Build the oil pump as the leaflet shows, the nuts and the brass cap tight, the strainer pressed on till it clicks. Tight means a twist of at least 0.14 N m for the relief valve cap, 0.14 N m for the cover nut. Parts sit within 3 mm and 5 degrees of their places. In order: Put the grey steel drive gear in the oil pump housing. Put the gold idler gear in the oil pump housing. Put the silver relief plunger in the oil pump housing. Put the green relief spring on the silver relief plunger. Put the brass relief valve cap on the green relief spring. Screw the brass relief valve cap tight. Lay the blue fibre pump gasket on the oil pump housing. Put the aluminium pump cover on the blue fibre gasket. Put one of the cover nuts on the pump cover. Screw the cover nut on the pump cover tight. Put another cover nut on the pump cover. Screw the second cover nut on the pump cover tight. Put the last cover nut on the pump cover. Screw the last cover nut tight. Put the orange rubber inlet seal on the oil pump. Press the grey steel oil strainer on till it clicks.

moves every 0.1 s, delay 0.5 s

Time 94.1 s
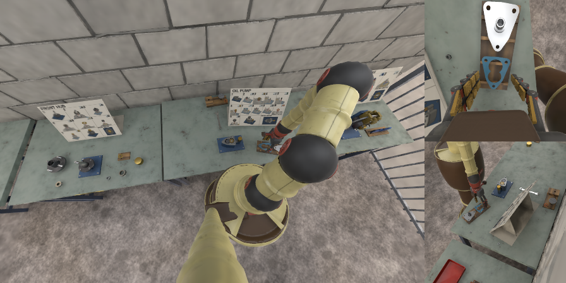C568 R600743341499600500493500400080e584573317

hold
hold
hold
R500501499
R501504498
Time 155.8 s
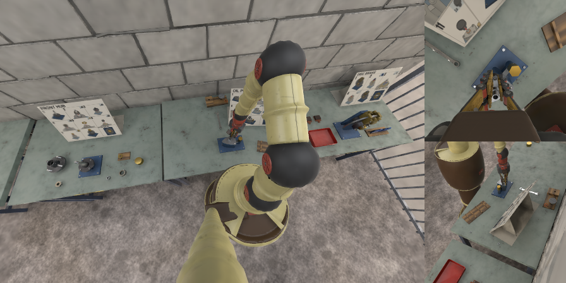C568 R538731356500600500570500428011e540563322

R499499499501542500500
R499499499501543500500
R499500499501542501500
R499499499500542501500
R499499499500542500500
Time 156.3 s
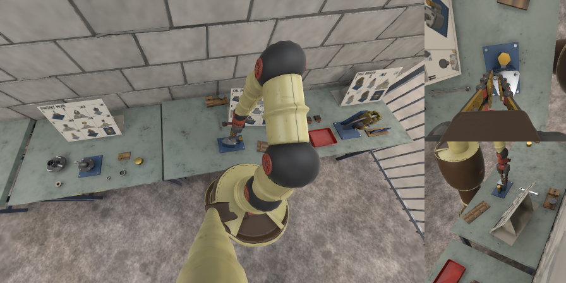C568 R538731356500600500498500400011e540563322

R499499499500542500500
R499499499500531500500
R500499499500514500500
hold
hold
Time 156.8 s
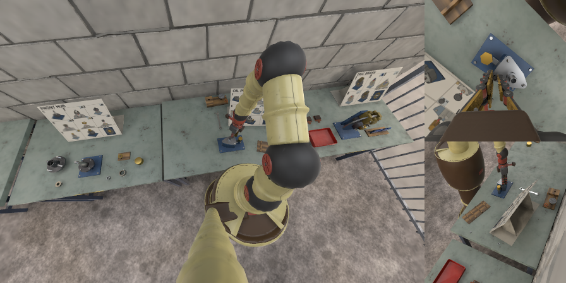C568 R538731356500600500427500432011e540563322

R499499499500499500514
R499499499500498501509
hold
R500499499500495500500
R500499499500476500500
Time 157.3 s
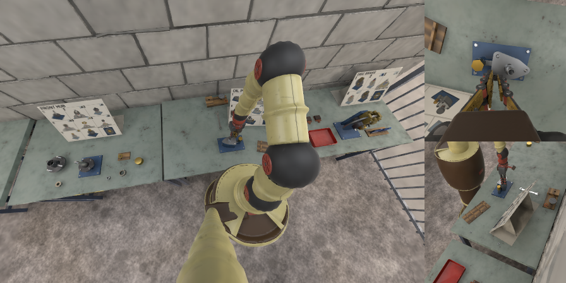C568 R538731356501600500405501470011e540563321

R501499499500454500500
R501499499500444500500
R501498499500442500500
R501498499500442501500
R501498499500442501500
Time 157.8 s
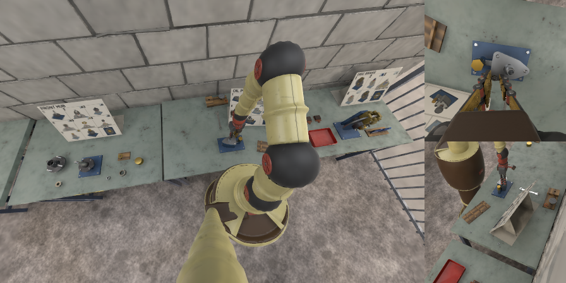C568 R538731356500600500406500466024e540563322

R501499499500442500500
R501499499500442500500
R501499499500442500500
R501498499500442500500
R501498499500442500500
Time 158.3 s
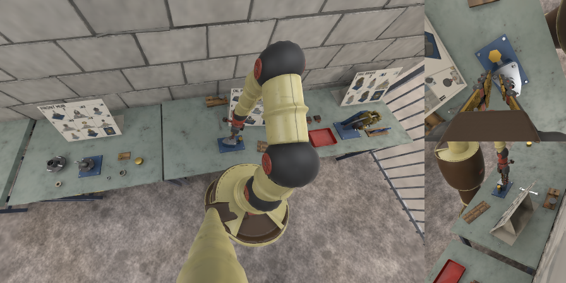C568 R538731356500600500476500403020e540563322

R501499499500442500500
R501499499500442500500
R501499499500442500500
R501499498500442500500
R501499497500442500500
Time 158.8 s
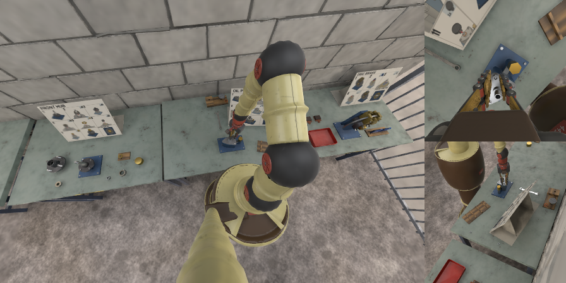C568 R538731356500600500575500434020e540563322

R501498499500442500500
R501498499500442500500
R501499499500442500500
R501499500500442500500
R501499500500442500500
